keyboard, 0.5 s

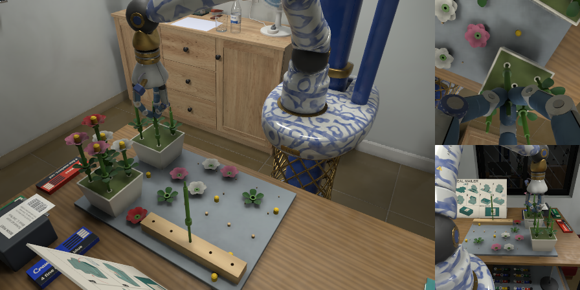R -173 441 740, -3 100 1, -81 -3 58, 2, tips 0 -8 145, 8 5 145, -8 5 145. Base. Camera 1426, 0 60 80, 100 1 0

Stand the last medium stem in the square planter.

> x2 thumb 0 -22 14 index 28 15 21 middle -26 16 23
